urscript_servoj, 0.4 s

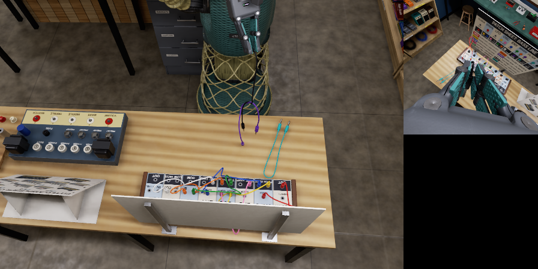R joints 141 26 84 89 108 77 44, 706 57 1433, 59 25 -76, 39 -92 0, 12. Torso joints 529. Base. Camera 1381 21 2160, -46 -10 -88, -9 99 -7
servoj([2.4585, 0.4470, 1.4733, 1.5599, 1.8931, 1.3467, 0.7760])
rq_move(228)
set_torso([0.529])
set_base([0.000, 0.000, 0.0000])

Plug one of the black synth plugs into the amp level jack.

rq_move(254)
